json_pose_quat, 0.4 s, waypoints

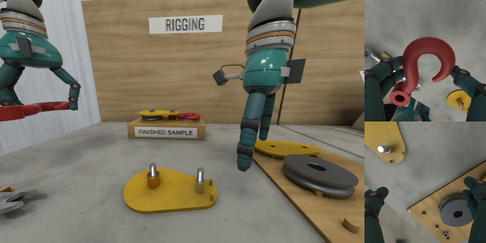R 415 -107 84, 0 0 -100, 83 -55 -1, 122, tips 0 -70 146, 12 69 147, -12 69 147. L 470 349 140, -1 -1 -100, 64 -77 0, 68, tips 0 47 145, 12 -39 147, -12 -38 147. Base. Head 4 14. Camera 201 7 175, 97 7 -24, 7 -100 0
{"right": {"position": [0.415, -0.107, 0.084], "rotation": [0.003, -0.881, -0.473, 0.001], "gripper": 0.122, "thumb": [0.000, -0.070, 0.146], "index": [0.012, 0.069, 0.147], "middle": [-0.012, 0.069, 0.147]}, "left": {"position": [0.470, 0.349, 0.140], "rotation": [0.004, 0.940, 0.340, -0.005], "gripper": 0.068, "thumb": [0.000, 0.047, 0.145], "index": [0.012, -0.039, 0.147], "middle": [-0.012, -0.038, 0.147]}, "base": [0.000, 0.000, 0.000], "head": [0.068, 0.245]}

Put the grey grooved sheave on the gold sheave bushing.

{"right": {"position": [0.428, -0.242, 0.074], "rotation": [0.001, -0.907, -0.421, 0.000], "thumb": [0.000, -0.071, 0.146], "middle": [-0.012, 0.068, 0.147]}, "left": {"position": [0.469, 0.348, 0.142], "rotation": [0.003, 0.940, 0.340, -0.006], "gripper": 0.054, "thumb": [0.000, 0.020, 0.141], "index": [0.012, -0.018, 0.144], "middle": [-0.012, -0.018, 0.142]}, "head": [0.067, 0.245]}
